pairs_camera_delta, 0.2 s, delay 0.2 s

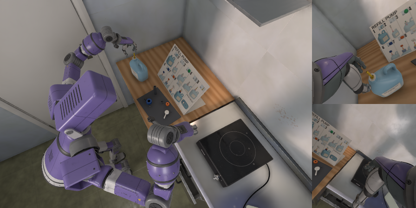R 110 137 728, 5 46 88, 88 -43 18, 96, tips 15 -12 123, 21 106 124, 4 106 125, -13 107 122. L -183 -369 1147, 5 46 88, -81 54 -24, 49, tips 15 -17 124, 24 -85 125, 6 -77 125, -10 -40 66. Base. Camera 1870, -5 -46 -88

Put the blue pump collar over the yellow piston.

R: position x=+0 y=+1 z=+0 | L: position x=+31 y=+64 z=-40 rotation rx=+0.4 ry=+2.4 rz=+5.3 grip=+8 thumb thumb_x=+0 thumb_y=+6 thumb_z=+0 index index_x=+0 index_y=+2 index_z=+0 middle middle_x=+0 middle_y=-4 middle_z=+0 ring ring_x=+0 ring_y=+0 ring_z=+0 | base forward=+0 left=+0 turn_left=+0.0
